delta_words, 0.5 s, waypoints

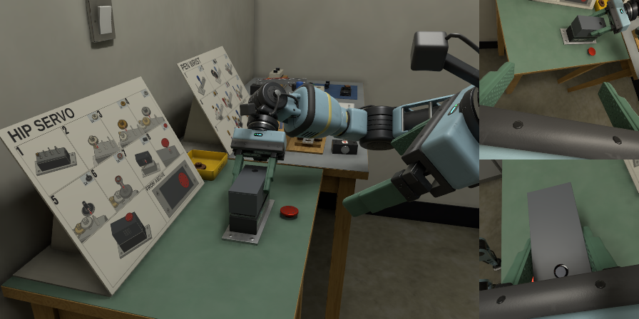R 23 367 741, -19 67 -72, -97 1 26, 56. L 156 181 398, -44 65 62, 63 -27 73, 110. Base. Camera 447, 0 38 92, 100 0 0

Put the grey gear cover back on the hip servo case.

R down 10 close 10 L right 0 B500500500
